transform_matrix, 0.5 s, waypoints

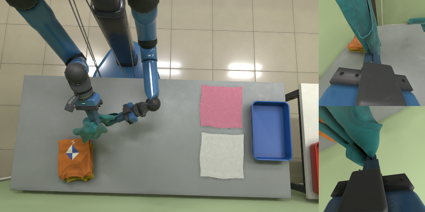R 503 27 456, 69 19 -70, 3 96 28, 4. L 469 55 208, 36 -89 -28, -90 -25 -36, 6. Base. Camera 602 285 1452, -17 0 -99, -4 100 1
right matrix: -0.726 0.026 0.687 0.503 0.214 0.958 0.190 0.027 -0.653 0.285 -0.701 0.456; gripper: 0.004
left matrix: -0.250 -0.899 0.361 0.469 -0.385 -0.249 -0.889 0.055 0.888 -0.361 -0.284 0.208; gripper: 0.006
base: 0.000 0.000 0.000

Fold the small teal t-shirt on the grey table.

right matrix: -0.726 0.024 0.688 0.502 0.211 0.959 0.189 0.029 -0.655 0.282 -0.701 0.456; gripper: 0.000
left matrix: -0.251 -0.898 0.361 0.469 -0.384 -0.250 -0.889 0.056 0.889 -0.362 -0.282 0.208; gripper: 0.004
base: 0.002 0.123 0.002
